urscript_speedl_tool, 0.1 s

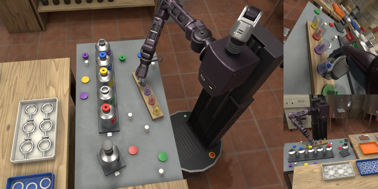R 51 1179 832, 0 100 1, -40 1 -92, 35, tips 13 9 105, 20 57 105, 5 57 105, -8 33 53, -17 33 47. Base. Camera 1250, 3 85 53, 100 -4 0

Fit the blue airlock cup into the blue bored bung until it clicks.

speedl(in_tool([0.000, 0.000, 0.000, 0.00, 0.00, 0.00]), a=5)
rq_move(191)
set_thumb([0.000, 0.010, -0.005])
set_index([-0.001, -0.014, -0.007])
set_middle([0.000, 0.000, 0.000])
set_ring([0.000, 0.000, 0.000])
set_little([0.000, 0.000, 0.000])
set_base([0.000, 0.000, 0.00])
